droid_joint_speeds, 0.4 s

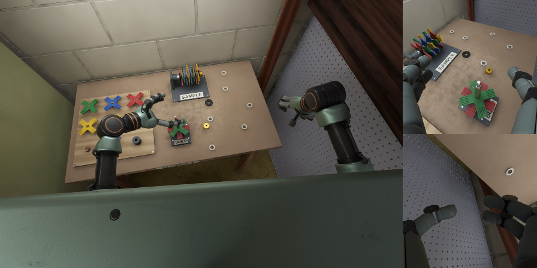R joints -5 32 114 20 -85 -42, 470 -394 181, 37 -13 -92, 58 81 12, 34, tips 0 -26 129, 12 26 131, -12 25 131. L joints -7 3 105 55 -61 21, 502 78 199, 54 -70 -48, -82 -56 -10, 113, tips 0 66 145, 12 -64 147, -12 -65 147. Torso joints 881. Base. Head -4 66. Camera 113 -18 809, 41 -2 -91, -7 -100 -1

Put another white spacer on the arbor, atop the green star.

[-0.03, 0.09, -0.03, 0.09, 0.07, 0.03, 0.72, 0.000, 0.000, 0.000, 0.000, 0.000, 0.000, 0.000, 0.000, 0.000, -0.01, -0.08, 0.03, -0.10, -0.03, 0.00, 0.10, 0.000, 0.000, 0.000, 0.000, 0.000, 0.000, 0.000, 0.000, 0.000, 0.000, -0.015, 0.262, 0.317, 0.00, 0.00]
